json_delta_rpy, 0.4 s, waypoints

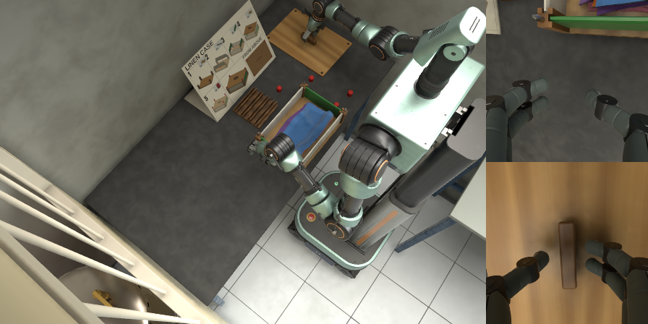R 611 -396 842, 17 -1 -99, -2 -100 0, 40, tips 0 -29 145, 12 28 147, -12 28 147. L 399 249 957, 38 -5 -92, -93 -2 -38, 40, tips 0 29 145, 12 -28 147, -12 -28 147. Base. Camera 49 734 2368, 25 -28 -93, -78 -62 -2

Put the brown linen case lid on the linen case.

{"right": {"position": {"x": -0.3, "y": 0.7, "z": -12.9}, "rotation": {"roll": 0.2, "pitch": -0.6, "yaw": 0.0}, "thumb": {"thumb_x": 0.0, "thumb_y": -0.1, "thumb_z": 0.0}, "index": {"index_x": 0.0, "index_y": 0.1, "index_z": -0.1}, "middle": {"middle_x": 0.0, "middle_y": 0.1, "middle_z": -0.1}}, "left": {"position": {"x": 0.1, "y": 0.0, "z": -0.2}, "thumb": {"thumb_x": 0.0, "thumb_y": 0.1, "thumb_z": 0.0}, "index": {"index_x": 0.0, "index_y": -0.1, "index_z": -0.1}, "middle": {"middle_x": 0.0, "middle_y": -0.6, "middle_z": -0.1}}, "base": {"forward": 0.0, "left": 0.1, "turn_left": 0.0}}
